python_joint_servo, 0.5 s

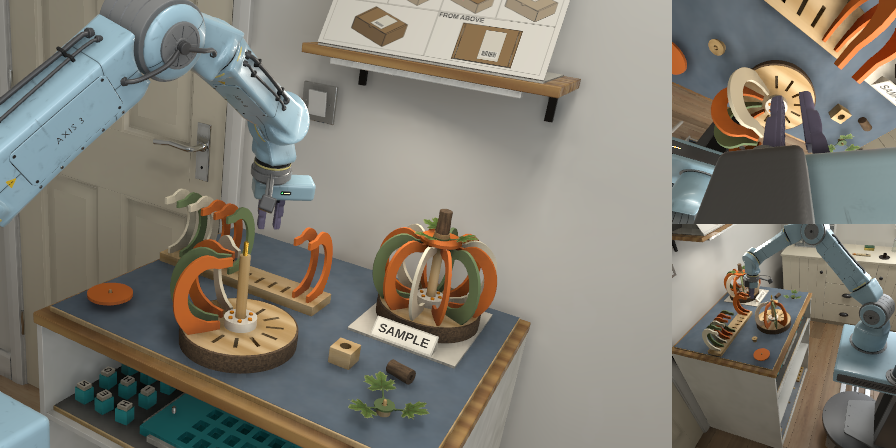R joints 20 44 18 81 -22 60 -64, 669 -72 199, 12 12 -99, 70 -72 -1, 16. Torso joints 592. Base. Camera -264 -664 610, 85 41 -34, 47 -87 12
arm.servo_j([0.350, 0.766, 0.321, 1.412, -0.384, 1.039, -1.113])
arm.gripper.move(0.016)
torso.move(0.592)
base.move(0.000, 0.000, 0.000)

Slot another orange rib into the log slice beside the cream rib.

arm.servo_j([0.179, 0.953, 0.067, 0.989, -0.357, 1.221, -0.548])
